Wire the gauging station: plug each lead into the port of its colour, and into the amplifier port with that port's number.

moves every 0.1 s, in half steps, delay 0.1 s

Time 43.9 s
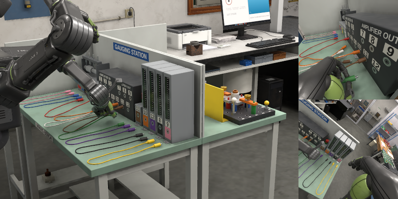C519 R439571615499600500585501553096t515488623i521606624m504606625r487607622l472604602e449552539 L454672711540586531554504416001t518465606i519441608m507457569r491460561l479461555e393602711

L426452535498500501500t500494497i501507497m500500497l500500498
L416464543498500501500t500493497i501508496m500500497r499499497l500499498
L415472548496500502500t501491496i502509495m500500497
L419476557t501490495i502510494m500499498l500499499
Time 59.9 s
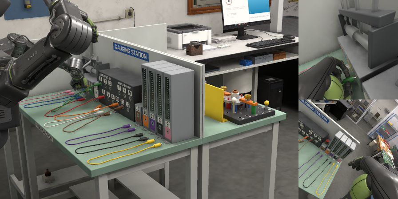C519 R438571616499600500584501553096t515488623i521606624m504606625r487607622l472604602e449552539 L415672801535592520550500413001t516464606i520442609m507455562r490457556l478458551e348597740

L513494495
hold
L513494495
hold
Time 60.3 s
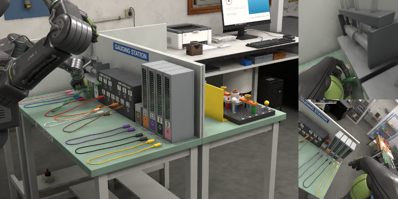C519 R438571616499600500584501554096t515488623i521606624m504606625r487607622l472604602e449552539 L415672801535592520550500413001t515464606i520442609m507455562r490457556l478458551e349597739

L510494497t503493496i500508495
L502496499500500500500t500499500i500501500
L497498499t500502500i500498500
Lt500505502i501496500
L499498498501498497500t500504501i500497500
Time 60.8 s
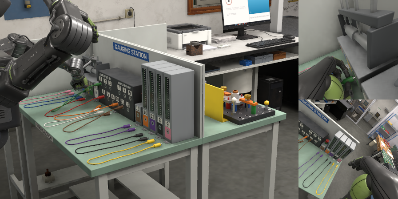C519 R439571616499600500585501553096t515488623i521606624m504606625r487607622l472604602e449552539 L416672801535592520550500413004t515466606i520440609m507455562r490457556l478458551e348597740

L495500496505496493500t500502500i500498500
L492502493509496486500t501500499i499499500m500501504r500501504l501502502
L493502490509496486500i498499499m500502507l500501503
L496500493506496490500t502500500m500501508r500503504l501502505
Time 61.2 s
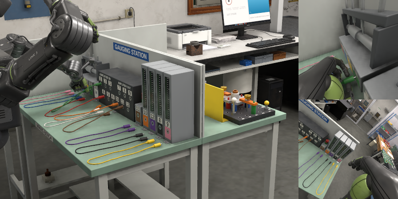C519 R438571616499600500585501553096t515488623i521606624m504606625r487607622l472604602e449552539 L415673801540588524552500415007t516469606i520438609m507456565r490458558l478459552e346597740

Lm499500506r500501505l500501503
L499498498i499500500m499500505r500501505
Lm500500503r500500504l500500502
hold
